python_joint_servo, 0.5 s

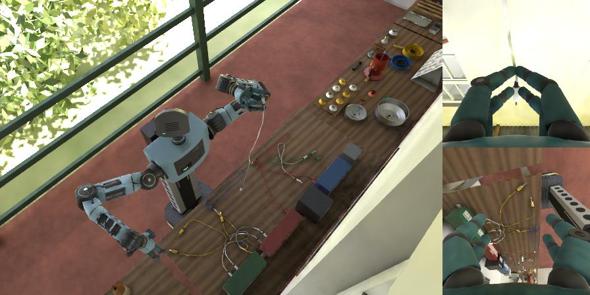R joints 57 119 -47 122 125 -88 -161, 296 -410 1137, 4 26 -96, -98 18 0, 88, tips 19 -52 131, 19 52 131, -19 52 131, -19 -52 131. L joints 125 67 -41 128 67 -93 -41, 338 260 1584, 99 0 15, 0 100 1, 0, tips 19 5 132, 19 -8 132, -19 -10 130, -19 11 131. Torso joints 759. Base. Camera 834 -428 2594, -40 35 -85, 72 70 -5
right.servo_j([0.987, 2.085, -0.820, 2.129, 2.177, -1.529, -2.808])
right.gripper.move(0.088)
right.move_thumb(0.019, -0.052, 0.131)
right.move_index(0.019, 0.052, 0.131)
right.move_middle(-0.019, 0.052, 0.131)
right.move_ring(-0.019, -0.052, 0.131)
left.servo_j([2.185, 1.174, -0.711, 2.228, 1.162, -1.618, -0.708])
left.gripper.move(0.000)
left.move_thumb(0.019, 0.005, 0.132)
left.move_index(0.019, -0.008, 0.132)
left.move_middle(-0.019, -0.010, 0.130)
left.move_ring(-0.019, 0.011, 0.131)
torso.move(0.759)
base.move(0.000, 0.000, 0.000)

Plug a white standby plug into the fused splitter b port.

right.servo_j([0.987, 2.084, -0.824, 2.122, 2.175, -1.529, -2.814])
right.move_thumb(0.019, -0.053, 0.131)
right.move_middle(-0.019, 0.053, 0.131)
left.servo_j([2.189, 1.165, -0.715, 2.228, 1.158, -1.623, -0.705])
left.move_thumb(0.019, -0.016, 0.120)
left.move_index(0.019, 0.022, 0.113)
left.move_middle(-0.019, 0.015, 0.117)
left.move_ring(-0.019, -0.016, 0.116)
base.move(0.000, 0.001, 0.000)
